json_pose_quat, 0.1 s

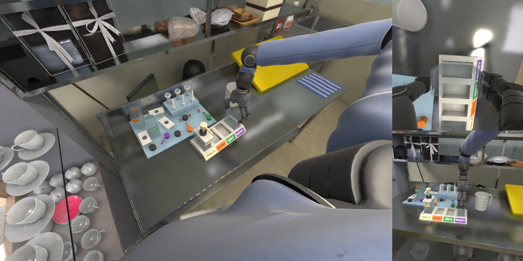R 607 -505 122, 0 0 -100, -97 -25 0, 97, tips 0 -62 177, 15 57 178, -15 57 178. Head -24 53. Camera 123 -39 808, 55 -23 -80, -40 -92 0
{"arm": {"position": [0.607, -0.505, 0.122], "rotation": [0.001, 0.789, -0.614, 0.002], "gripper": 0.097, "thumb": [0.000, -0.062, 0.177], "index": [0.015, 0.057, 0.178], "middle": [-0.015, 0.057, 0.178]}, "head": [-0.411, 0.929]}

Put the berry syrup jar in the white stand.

{"arm": {"position": [0.607, -0.506, 0.113], "rotation": [-0.001, 0.790, -0.614, 0.003], "gripper": 0.082, "thumb": [0.000, -0.046, 0.176], "index": [0.015, 0.045, 0.177], "middle": [-0.015, 0.045, 0.177]}, "head": [-0.410, 0.928]}
